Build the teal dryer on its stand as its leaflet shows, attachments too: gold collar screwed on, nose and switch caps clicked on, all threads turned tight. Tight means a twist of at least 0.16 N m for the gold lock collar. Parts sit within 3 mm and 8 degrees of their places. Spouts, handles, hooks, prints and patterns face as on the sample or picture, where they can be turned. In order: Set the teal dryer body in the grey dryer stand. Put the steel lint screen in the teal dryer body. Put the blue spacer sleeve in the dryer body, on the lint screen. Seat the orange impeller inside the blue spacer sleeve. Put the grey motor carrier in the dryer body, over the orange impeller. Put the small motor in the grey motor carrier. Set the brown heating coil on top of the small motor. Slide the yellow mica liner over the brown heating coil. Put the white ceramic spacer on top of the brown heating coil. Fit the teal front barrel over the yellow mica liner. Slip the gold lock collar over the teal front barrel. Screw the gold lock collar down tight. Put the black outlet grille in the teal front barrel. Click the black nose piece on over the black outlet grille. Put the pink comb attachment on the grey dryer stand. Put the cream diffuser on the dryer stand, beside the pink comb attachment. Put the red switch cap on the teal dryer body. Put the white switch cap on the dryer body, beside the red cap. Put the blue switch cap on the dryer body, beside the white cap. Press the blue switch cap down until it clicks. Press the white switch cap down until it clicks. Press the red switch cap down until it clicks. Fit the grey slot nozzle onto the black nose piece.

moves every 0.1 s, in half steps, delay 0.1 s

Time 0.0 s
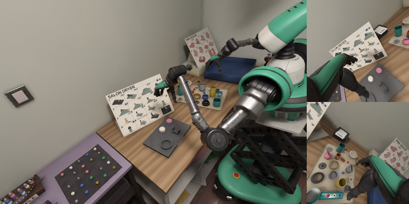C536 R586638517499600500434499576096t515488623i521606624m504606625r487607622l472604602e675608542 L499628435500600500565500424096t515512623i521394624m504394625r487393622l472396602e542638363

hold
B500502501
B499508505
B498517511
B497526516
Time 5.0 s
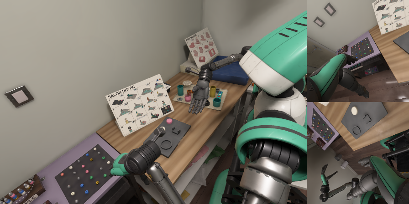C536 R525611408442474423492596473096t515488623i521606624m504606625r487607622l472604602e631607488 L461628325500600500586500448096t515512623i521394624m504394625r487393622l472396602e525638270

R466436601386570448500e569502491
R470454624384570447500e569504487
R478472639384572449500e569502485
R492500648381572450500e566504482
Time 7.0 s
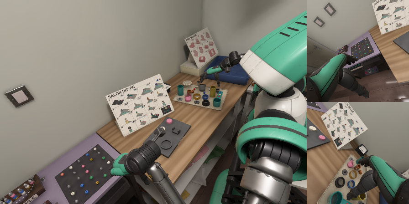C536 R575647487495600506412492546096t515488623i521606624m504606625r487607622l472604602e683608461 L461628325500600500586500448096t515512623i521394624m504394625r487393622l472396602e525638270

R529504492488506490500
R519502493492504493500
R508500494
R502500499
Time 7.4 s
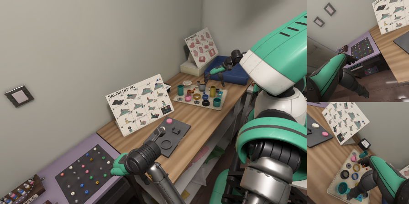C536 R580647485500600500413500549096t515488623i521606624m504606625r487607622l472604602e685607459 L461628325500600500586500448096t515512623i521394624m504394625r487393622l472396602e525638270

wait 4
Ri501500500m501500500r500484501l500495502
Ri502500500r500456492l502471507
Rm502500500r502437465l506442492
Ri502500500r503451448l507441464
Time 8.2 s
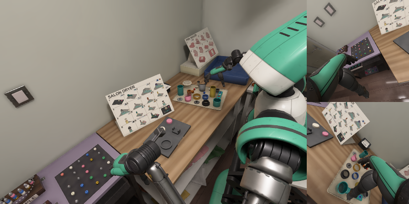C536 R580648485500600500413500549096t515488623i522605624m505606625r487589622l472596606e685607459 L461628325500600500586500448096t515512623i521394624m504394625r487393622l472396602e525638270

Rr503477456l505465455
Rl501492466
Rr500500495l500500486
Rt500501500i500496501m500498500r500500496l501500494
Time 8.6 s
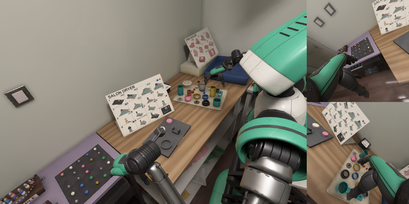C536 R580648485500600500413500549096t515488623i524605624m506606625r490540570l478539566e685607459 L461628325500600500586500448096t515512623i521394624m504394625r487393622l472396602e525638270

R508504507t500507501i500490501m500493500
R518512516t500511501i500486501m500488500
R531532530501500498500t500514501i500488500m500488500
R544550542t500513500i500489500m500488500
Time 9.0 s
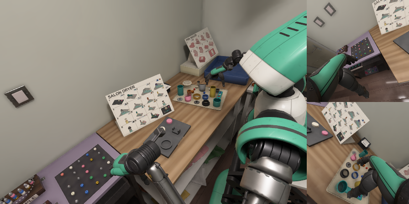C536 R581649487500600500413500549089t515494624i524595626m506600625r490540567l479539560e686607457 L461628325500600500586500448096t515512623i521394624m504394625r487393622l472396602e525638270

R551566546t500512500i500489500m500488500
R551576546t500513500i500488500m500488500e517502472
R541580537t500507500i500496500m500488500e511504483
R526578524t500505500i500495500m500495500e503502497
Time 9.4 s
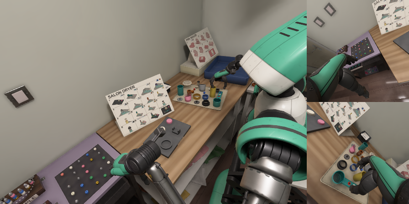C536 R591662497500600500413500549058t515509624i524581626m506585625r490540567l479539560e690606451 L461628325500600500586500448096t515512623i521394624m504394625r487393622l472396602e525638270

R511560512t500503500m500495500
R504542501t500503500
R502520499t500501500m500499500
R500506500t500508499i500495499m500496499r500501498l500500499
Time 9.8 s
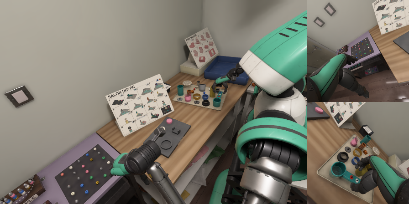C536 R595676500501600500413500549047t515515624i524577626m506577625r490540566l479539560e689607452 L461628325500600500586500448096t515512623i521394624m504394625r487393622l472396602e525638270

R500500500t500501500i500499500m500499500r499500500l499500500
Rt500501500i500501500m501500500
Rm500502500r500500501l500500501
R498510501m500501500
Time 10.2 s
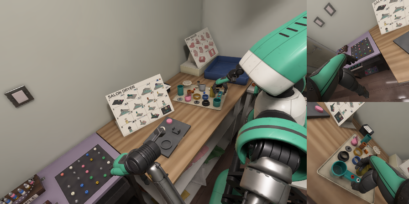C536 R595677500500600500413500549042t515518624i524575625m506575625r490540566l478539559e689607452 L461628325500600500586500448096t515512623i521394624m504394625r487393622l472396602e525638270

R497522503502500501500
R498536501
R500542500
R500538500e492506512
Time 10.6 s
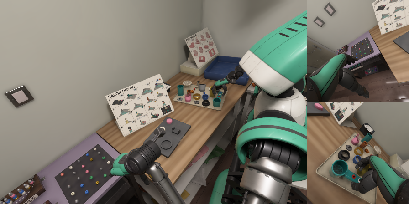C536 R594683500500600501413500549044t515518624i524577625m506576625r490540566l479539560e688607455 L461628325500600500586500448096t515512623i521394624m504394625r487393622l472396602e525638270

R500526500e496508507
R500514500e499506502
hold
hold
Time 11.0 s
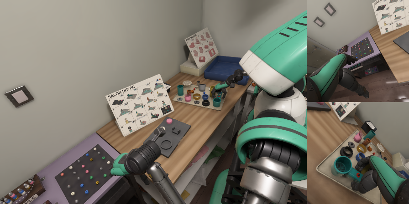C536 R594688500500600501413500549044t515518624i524577625m506576625r490540566l479539560e687608456 L461628325500600500586500448096t515512623i521394624m504394625r487393622l472396602e525638270

hold
R500500500t500501500i500498500m500499500
R500502500t500505500i500495500m500495500
Ri500495500
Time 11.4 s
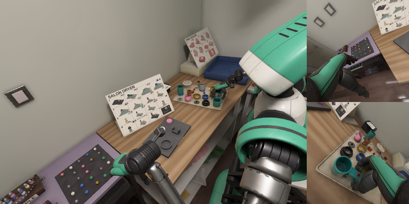C536 R594688500500600501413500549041t515519624i524575625m506575625r490540566l479539560e687608456 L461628325500600500586500448096t515512623i521394624m504394625r487393622l472396602e525638270

Ri500495500m500495500
Rt500504500i500495500m500495500
Ri500495500m500495500
Rt500504500i500495500m500495500
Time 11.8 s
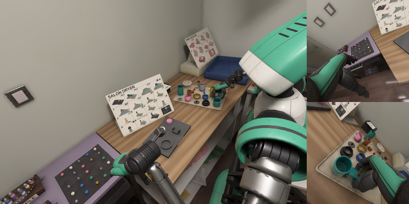C536 R594688500500600501413500549029t515524624i524568625m506568625r490540566l479539560e687608456 L461628325500600500586500448096t515512623i521394624m504394625r487393622l472396602e525638270

Rt500504500i500495500m500495500
Rt500501500i500499500m501500500
Rt501509498i499496499m500497499r500500498l500500498
Rt501519495i499492497m500493497r500500497
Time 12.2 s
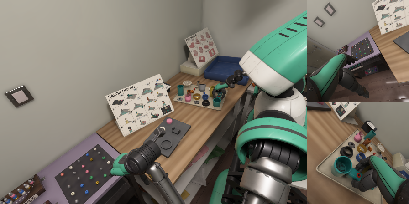C536 R594688500500600501413500549027t515524625i524566626m507567625r490540566l479539560e687608456 L461628325500600500586500448096t515512623i521394624m504394625r487393622l472396602e525638270

Rt502524493i498489497m499490496l501500497
R500496500t502522493r500500497l501501497
R500486500t502523493i498488497m499489496r500500497
R500472500t502522493i499487496l501500498
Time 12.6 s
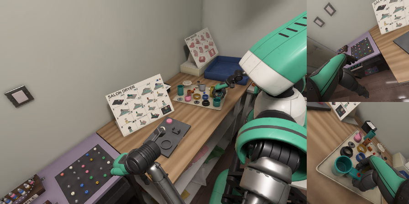C536 R594687500500600501413500549025t515527624i523566626m506566625r490540562l479540556e687608455 L461628325500600500586500448096t515512623i521394624m504394625r487393622l472396602e525638270

R497450497r500500497l500500498
R492432493l500500498
R474428482e504504495
R454432472499502502500m500489496r500501497l500501498
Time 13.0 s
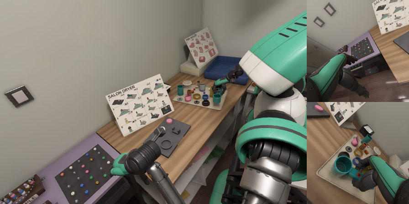C536 R593676499500600501413500549024t515526624i524566625m506566625r491540560l479540554e688606453 L461628325500600500586500448096t515512623i521394624m504394625r487393622l472396602e525638270

R432444461499504502500
R419460451
R409474446500502500500r499501499l500501499
R408486444500504500500
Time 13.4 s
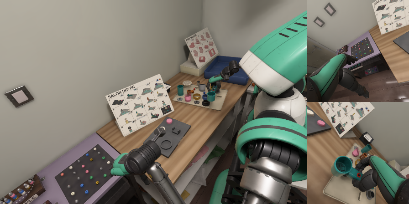C536 R575665489500600501414499551024t515526624i524565625m506566625r490541557l479541552e680608464 L461628325500600500586500448096t515512623i521394624m504394625r487393622l472396602e525638270

R407494441
R407498441499502502500r500501499l500501499
R409502440499502502500
R412502439499504502500
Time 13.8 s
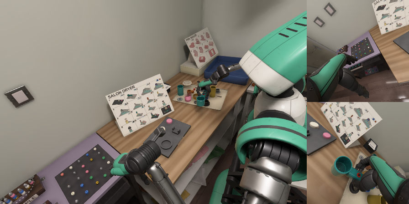C536 R557664478499600501415499553024t515526624i524565625m506566625r490542556l478542551e666609476 L461628325500600500586500448096t515512623i521394624m504394625r487393622l472396602e525638270

R413500433e378502546
R415500429500504500500e372496537
R417500428
R420502426500502500500
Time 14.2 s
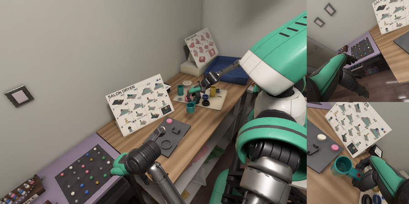C536 R538665463499600501417499555024t515526624i524565625m506566625r490542556l478542551e640609487 L461628325500600500586500448096t515512623i521394624m504394625r487393622l472396602e525638270

R423500423499502502500
R426502420499504502500
R428500418e382502476
R429500416500502500500e385500464
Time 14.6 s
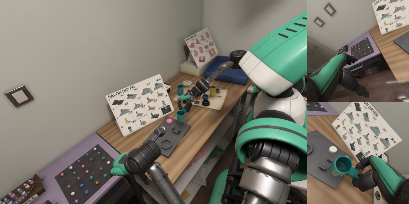C536 R519666444499600500418499557024t515526624i524565625m506566625r490542556l478542551e606610486 L461628325500600500586500448096t515512623i521394624m504394625r487393622l472396602e525638270

R431504415499502502500e390504455
R434510414499504502500e395510446
R435514416e405514441
R438518421499502502500e416514438
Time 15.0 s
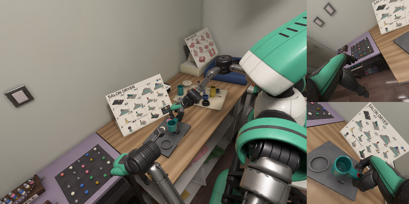C536 R504667426499600500419499559024t515526624i524565625m506566625r490542556l478542551e583612475 L461628325500600500586500448096t515512623i521394624m504394625r487393622l472396602e525638270

R452530438
R466538459
R485536481
R497528495
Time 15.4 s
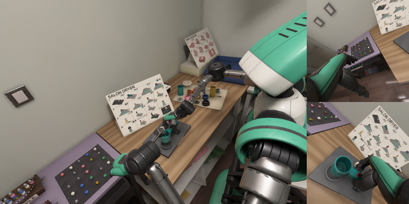C536 R497674416499600500420499560024t515526624i524565625m506566625r490542556l478542551e574615467 L461628325500600500586500448096t515512623i521394624m504394625r487393622l472396602e525638270

R500514500500500500500
Rt503523493r500501500
hold
hold
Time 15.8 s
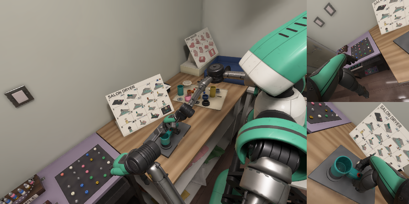C536 R496677416499600500420499560024t515526624i524565625m506566625r490543556l478542551e573617465 L461628325500600500586500448096t515512623i521394624m504394625r487393622l472396602e525638270

hold
R504502501502502501500
R504508501
R502510499500502500500
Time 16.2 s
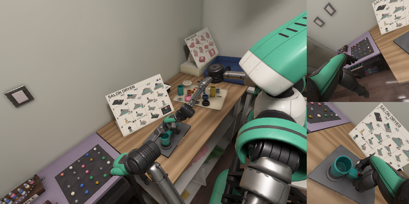C536 R497677416498600501420498560024t515526624i524565625m506566625r490543556l478542551e573618465 L461628325500600500586500448096t515512623i521394624m504394625r487393622l472396602e525638270

R502510499500502500500
R502510499
R501508498
R500504500
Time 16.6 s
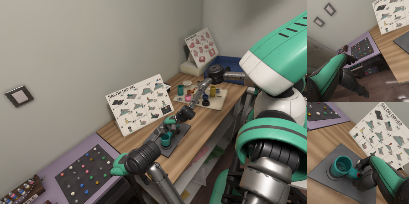C536 R497680416498600501421498561024t515526624i524565625m506566625r490543556l478542551e573619465 L461628325500600500586500448096t515512623i521394624m504394625r487393622l472396602e525638270

hold
hold
hold
R500506500
R500512500
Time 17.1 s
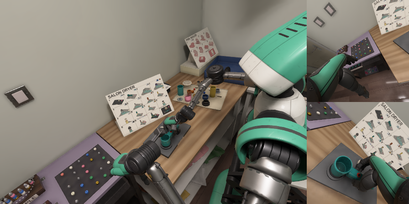C536 R497681416498600501421498561024t515526624i524565625m506566625r490543556l478542551e573620465 L461628325500600500586500448096t515512623i521394624m504394625r487393622l472396602e525638270

R501514498
R501512498e499500498
R502508501e499496498
hold
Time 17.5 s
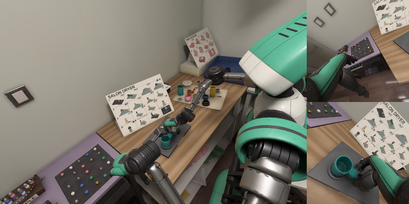C536 R497684416498600501421498561024t515526624i524565625m506566625r490543556l478542551e573620464 L461628325500600500586500448096t515512623i521394624m504394625r487393622l472396602e525638270

hold
hold
R500500500t502517496i498491498m499491497
R500500500t501506499i499497499m500497499
Rt500499500i500501500m500501500
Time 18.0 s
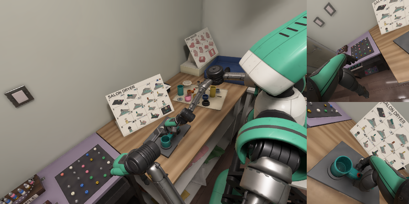C536 R497684416498600501421498561025t515526624i524566626m506566625r490543556l478542551e573620464 L461628325500600500586500448096t515512623i521394624m504394625r487393622l472396602e525638270

R500498500t500499500
R500492500t500499500i500502500m500502500
R500484500t500498500i500502500m500502500
R500464500t500495500i500506500m500506500r500499501l500499501
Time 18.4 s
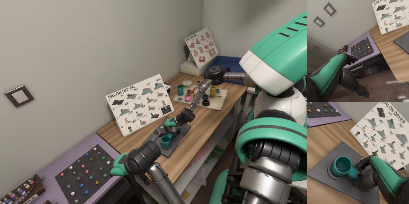C536 R497683416498600501421498561029t515523625i524568626m506568625r490543556l478542551e573620465 L461628325500600500586500448096t515512623i521394624m504394625r487393622l472396602e525638270

R502448501t500493500i500508500m500508500r500500503l501498504
R502448501t500495500i500507500r500499504l500499503
R500460500r500499503l501498505
R500478500r500497504l500499503
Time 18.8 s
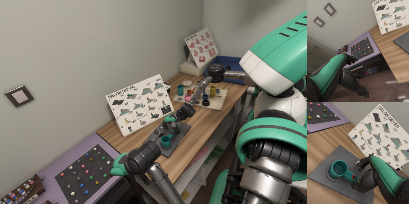C536 R497674416498600501421498561042t515518625i524575626m506575625r490542559l478541554e573616466 L461628325500600500586500448096t515512623i521394624m504394625r487393622l472396602e525638270

Rr500498504l500500503
Rl500500502
Rr500500502
Rr500500502l500500501
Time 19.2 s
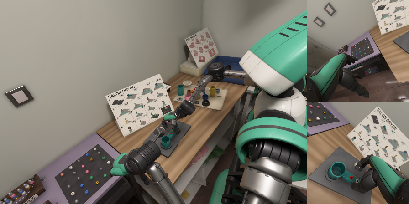C536 R497672416498600501421498561044t515517625i524576626m507576625r490540564l478540558e573615466 L461628325500600500586500448096t515512623i521394624m504394625r487393622l472396602e525638270

Rt500497501i499505501m499496498l500500501
Rt500488501i497514501m499482488
Rt500478500i495523500m499470468l501499501
Rt500475498i494524498m500474458r500500501
Rt500481497i494516497m501485466
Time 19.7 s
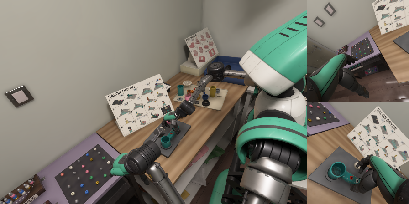C536 R497672416498600501421498561056t515502626i520595627m505551604r490540565l479539559e573615466 L461628325500600500586500448096t515512623i521394624m504394625r487393622l472396602e525638270

Rm501496483
Rt500497499m501498493
Rm500500495
hold
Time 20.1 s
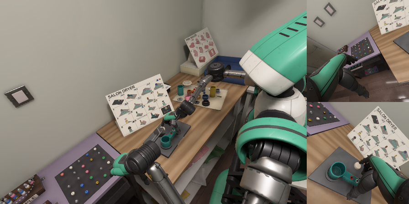C536 R497672416498600501421498561071t515488623i515606624m506543578r490540566l479539559e573615466 L461628325500600500586500448096t515512623i521394624m504394625r487393622l472396602e525638270

hold
R507496512500504500500t500509502i500490502
R516494532500508500500t500515502i500485502e516490517
R527494558500514500500t500515501i500484501e534488533
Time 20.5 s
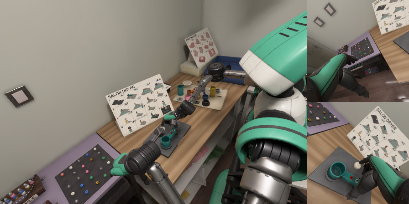C536 R498672417498600501422498562069t515489623i515604624m506543575r490540566l479539559e574615466 L461628325500600500586500448096t515512623i521394624m504394625r487393622l472396602e525638270

R538496578500518500500t500511500i500488500e550494544
R546498593500522500500t500509500i500489500e561496549
R548500600500524500500t500511500i500488500e566496546
R545500603500526500500t500511500i500489500e567498541
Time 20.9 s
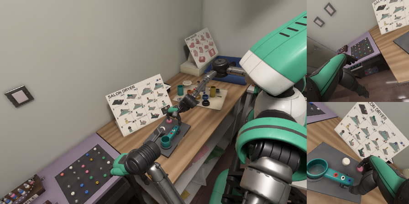C536 R505671433498600501430498572043t515506625i515585626m506543575r490540566l479539559e584614475 L461628325500600501586500448096t515512623i521394624m504394625r487393622l472396602e525638270

R540500604501526498500t500509500i500488500e566496536
R538502605501524498500t500509500i500488500e564496529
R531502607500524500500t500509500i500488500e562496524
R527502608500526500500t500510500i500494500e556496521
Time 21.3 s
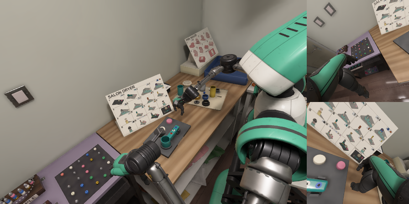C536 R515671458499600501447498585022t515519625i516569626m506543575r490540566l479539559e602613484 L461628325500600501586500448096t515512623i521394624m504394625r487393622l472396602e525638270

R522504609500526500500t500505499e544500513
R518504609500524500500t500505498i500493498m500500498r500501499l500500499e539500509
R513504610500524500500t500502500i500498500m500501500r500501500l500500501e529496507
R513506610501524498500t500503500
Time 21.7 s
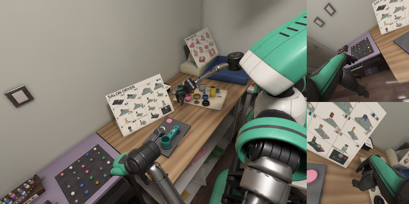C536 R519672479498600501461499592012t515527624i516563625m506543574r490540566l479539559e610612486 L461628325500600500586500448096t515512623i521394624m504394625r487393622l472396602e525638270

R509508611500524500500m500500501l500500501
R507514610500526500500t500501500i500499500
R507522604500524500500t500502500i499500500
R506530585502518501500
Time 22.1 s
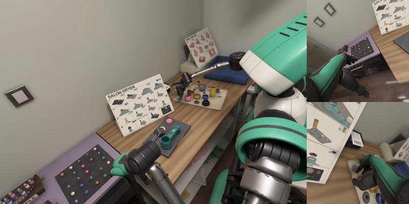C536 R522674503499600500479500598009t515529624i516562626m506544575r490541566l479539560e612613487 L461628325500600500586500448096t515512623i521394624m504394625r487393622l472396602e525638270

R504538564502512501500e488508497
R502538534i500501500
R500530513
R499518502
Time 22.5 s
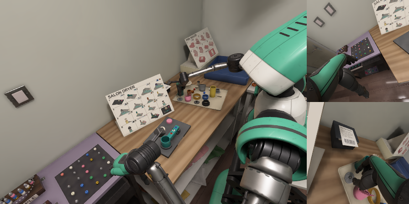C536 R523682518499600500489500599007t515531624i515562626m506543574r490541566l479539560e610615486 L461628325500600500586500448096t515512623i521394624m504394625r487393622l472396602e525638270

hold
hold
hold
hold
R502512499500502500500
